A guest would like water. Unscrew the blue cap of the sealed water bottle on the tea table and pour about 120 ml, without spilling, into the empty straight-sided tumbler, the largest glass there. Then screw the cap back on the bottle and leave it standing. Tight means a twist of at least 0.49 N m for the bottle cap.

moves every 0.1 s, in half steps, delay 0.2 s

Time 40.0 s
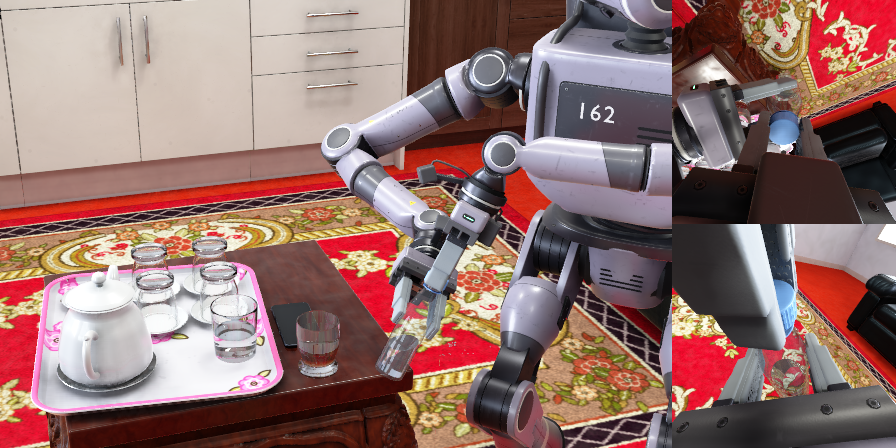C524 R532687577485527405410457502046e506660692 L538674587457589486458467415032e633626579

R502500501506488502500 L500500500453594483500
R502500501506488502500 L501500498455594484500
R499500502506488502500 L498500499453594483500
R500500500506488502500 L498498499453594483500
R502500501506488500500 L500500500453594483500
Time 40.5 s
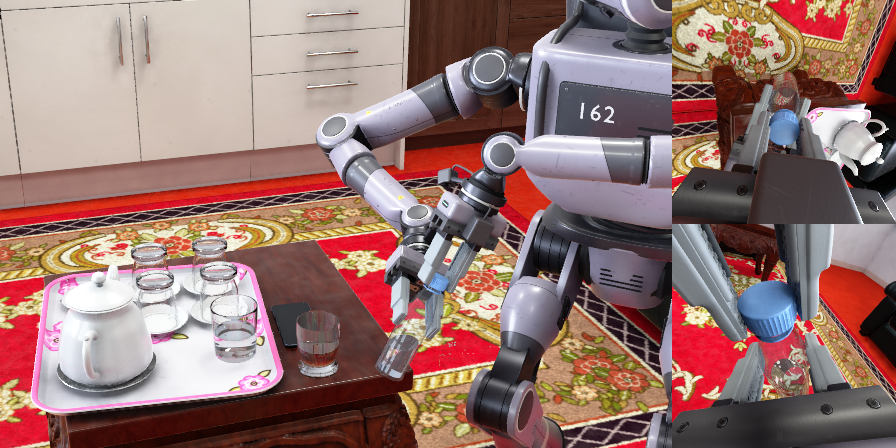C524 R533687577495532405411455490046e504655693 L538674587457589486410456495032e632622579

R501500502506488500500 L500500500455594484500
R499500502506488502500 L500498500455594484500
R500500500506490502500 L499500498455592484500
R500500500504490499500 L501500498458586487500
R502500501504490499500 L500498500464576488500
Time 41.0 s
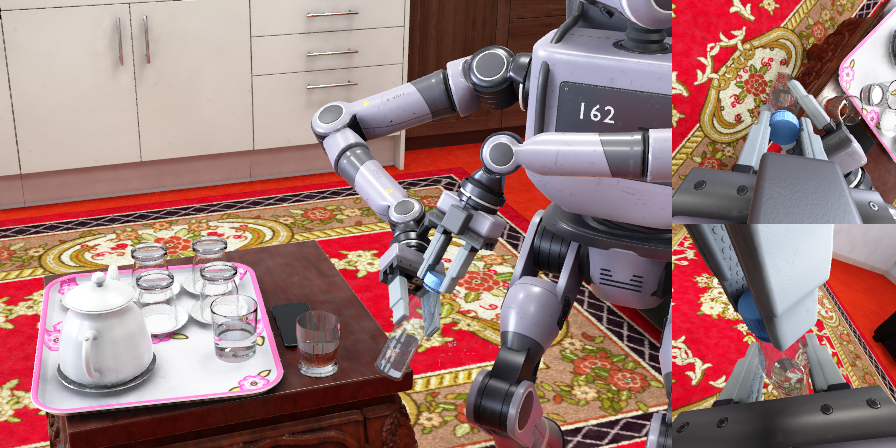C524 R533687577505537407414454477046e502649692 L537674587457589485440485579032e632620579

R501500502504492499500 L500498500472558490500
R499500502502494499500 L500500500477544492500
L500500500486526496500
R502502501
R502502501502494501500
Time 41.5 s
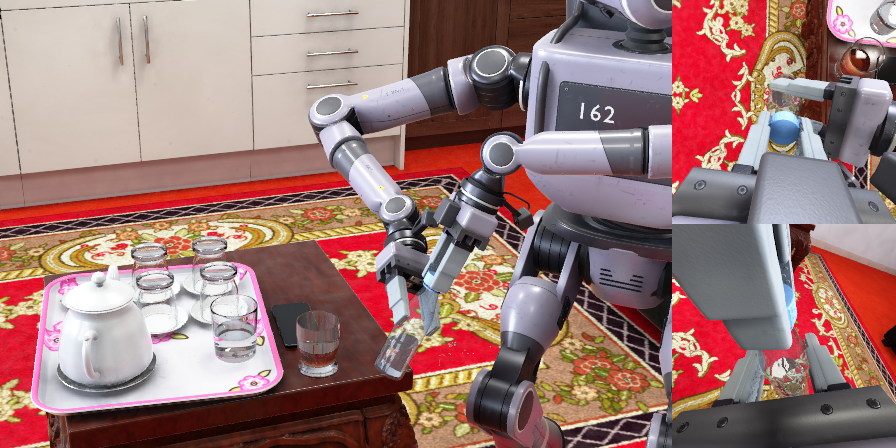C524 R533687577508539408415454473046e501647692 L537674587457589486489511599032e632619579

hold
R501502502
hold
hold
L502500501496506499500
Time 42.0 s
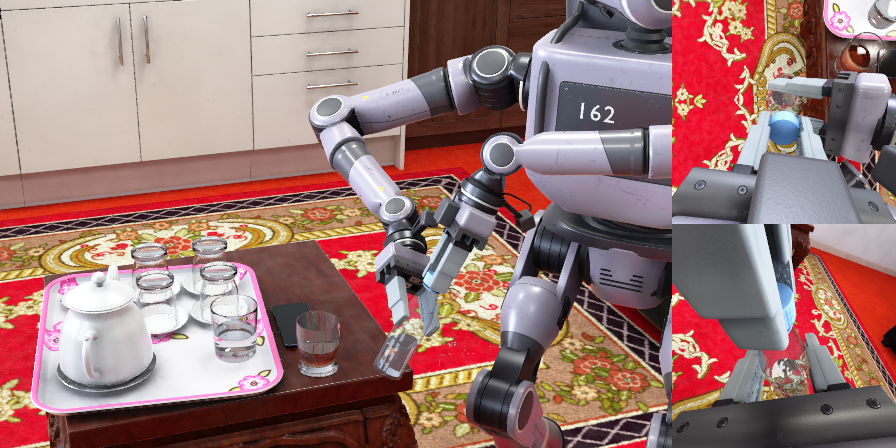C524 R533687577509539408415454473046e501648692 L537674587457589486490511599032e632619579

L502500501492512498500
L502500501491518495500
hold
L501500498494508498500
hold
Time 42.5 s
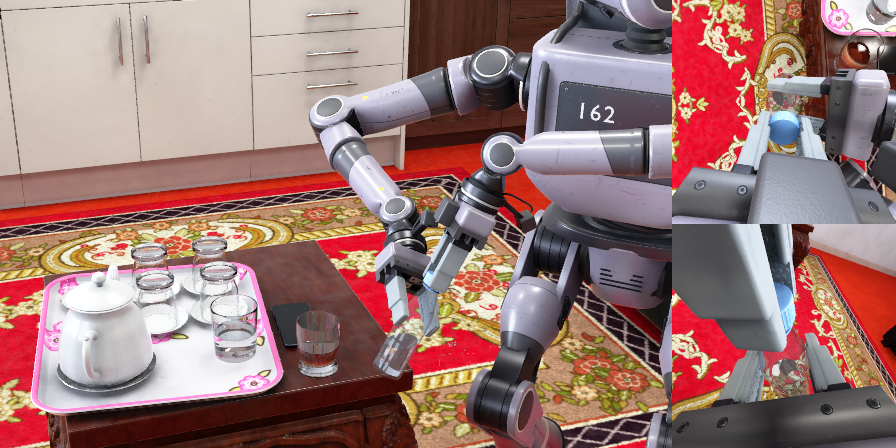C524 R533687577509539408415455473046e501648692 L537674587457589486496514599032e632618579

hold
hold
L502500499
hold
L502500499494508498500
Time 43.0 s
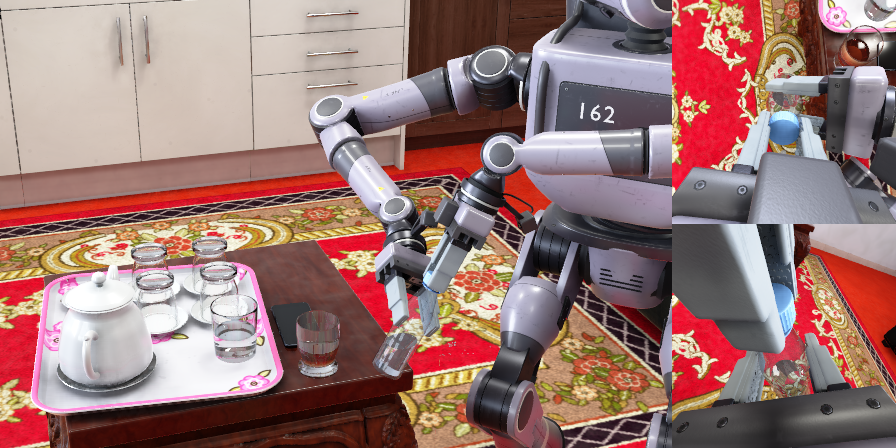C524 R533687577509539408415454473046e501648692 L537674587457589486497514599032e632618579

L502500499491514495500
L502500499491516495500
hold
hold
R501500502502498501504
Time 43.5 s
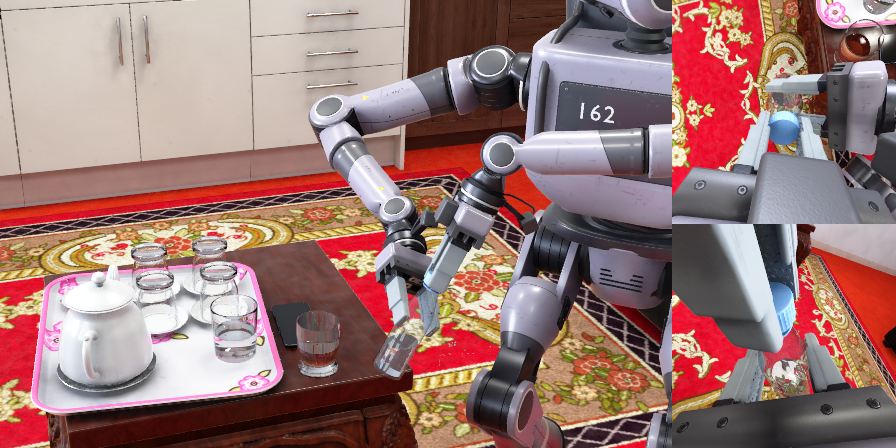C524 R533687577509539408415455472045e501647692 L537674587457589486503517598032e632618579

hold
hold
R504502501508482502500
R506504502515470506500
R503500503511476505500 L501498498496504499500
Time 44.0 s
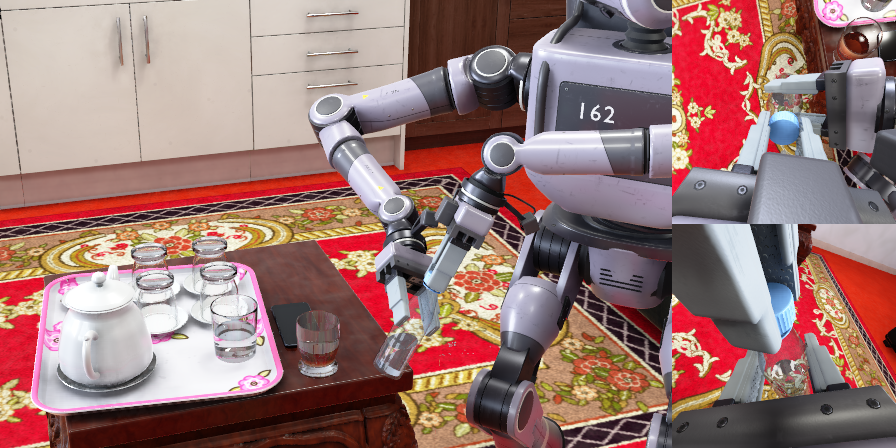C524 R533688577511540409416455470045e500645691 L538674587457589486504517598032e632618579

hold
hold
L504504501
hold
hold
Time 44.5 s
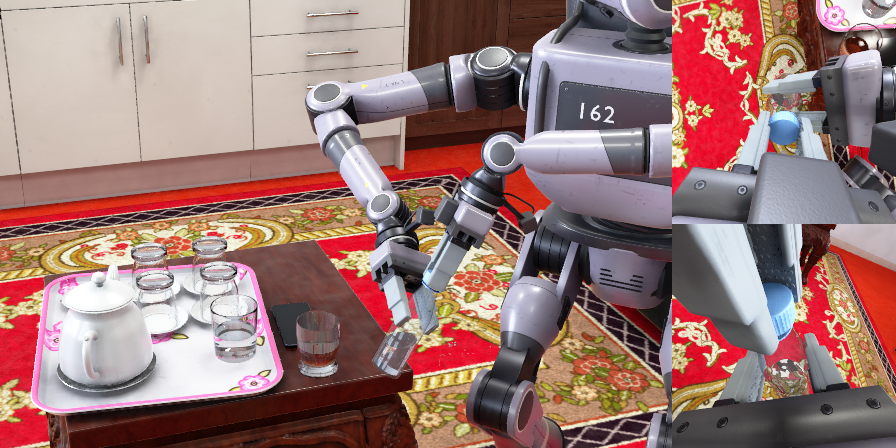C524 R533687577518544412420454461045e499640690 L537673587456589486501516599032e632618579

hold
hold
hold
hold
hold
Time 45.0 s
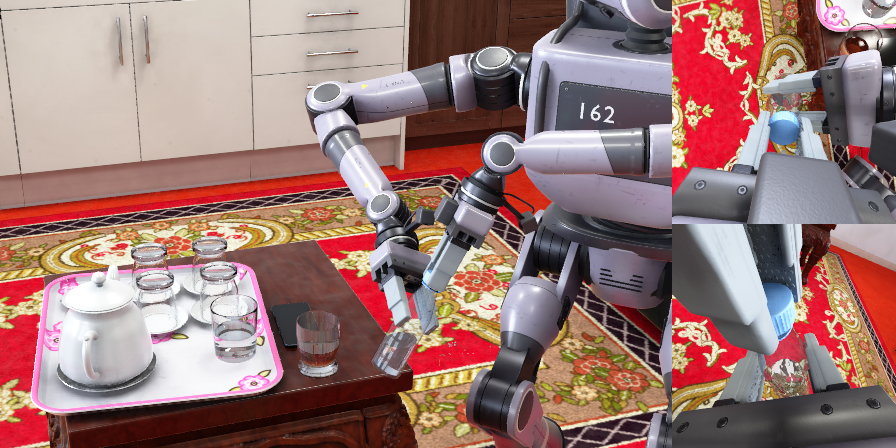C524 R533687577518544412420454461045e499640690 L537673587456589486501516599032e632618579

hold
hold
hold
hold
hold
